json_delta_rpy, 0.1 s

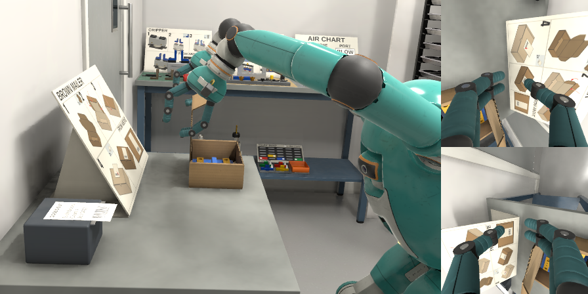R 661 -214 178, 57 5 -82, -82 -8 -57, 33, tips 0 -25 145, 12 25 146, -12 25 146. L 662 138 181, 57 -5 -82, 82 -6 58, 32, tips 0 25 145, 12 -24 147, -12 -24 147. Base. Camera 621 1230 451, -5 -96 -28, -100 4 5

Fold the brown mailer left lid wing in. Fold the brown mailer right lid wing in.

{"right": {"position": {"x": -1.2, "y": 3.8, "z": 0.1}, "grip": 0.27}, "left": {"position": {"x": -1.2, "y": -3.2, "z": -0.2}, "grip": 0.26}}
